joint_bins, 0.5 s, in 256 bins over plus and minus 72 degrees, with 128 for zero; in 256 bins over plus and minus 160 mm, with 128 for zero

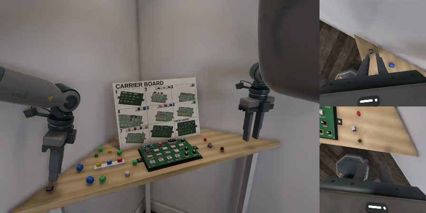R joints 33 52 -59 120 54 -91 58, 443 -284 97, 0 0 -100, 0 -100 0, 40. L joints 62 56 -96 99 -124 74 -45, 533 439 60, 4 25 -97, 99 -15 0, 24. Torso joints 865. Base. Camera -30 287 449, 89 -33 -32, -35 -94 0

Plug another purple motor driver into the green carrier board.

128 128 128 128 128 128 128 79 127 128 128 125 129 128 130 48 128 128 128 128
